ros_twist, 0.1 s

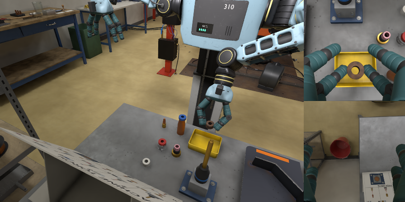R 365 -372 347, 0 0 -100, 0 100 0, 112, tips 19 -66 131, 19 66 131, -19 66 131, -19 -66 131. L 431 99 133, 56 0 -83, 0 -100 0, 36, tips 18 26 131, 19 -26 131, -19 -17 132, -19 21 134. Base. Camera 914 136 554, -71 -39 -59, -48 88 0

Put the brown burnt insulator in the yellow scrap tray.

right_twist: {linear: {x: 0.000, y: 0.000, z: 0.000}, angular: {x: 0.00, y: 0.00, z: 0.00}}
right_gripper: {position: 0.112}
right_thumb: {thumb_x: 0.000, thumb_y: 0.000, thumb_z: 0.000}
right_index: {index_x: 0.000, index_y: 0.000, index_z: 0.000}
right_middle: {middle_x: 0.000, middle_y: 0.000, middle_z: 0.000}
right_ring: {ring_x: 0.000, ring_y: 0.000, ring_z: 0.000}
left_twist: {linear: {x: -0.012, y: -0.005, z: -0.108}, angular: {x: 0.04, y: 0.06, z: -0.08}}
left_gripper: {position: 0.036}
left_thumb: {thumb_x: 0.000, thumb_y: 0.000, thumb_z: 0.000}
left_index: {index_x: 0.000, index_y: 0.000, index_z: 0.000}
left_middle: {middle_x: 0.000, middle_y: 0.000, middle_z: 0.000}
left_ring: {ring_x: 0.000, ring_y: 0.000, ring_z: 0.000}
cmd_vel: {linear: {x: 0.000, y: 0.000}, angular: {z: 0.00}}
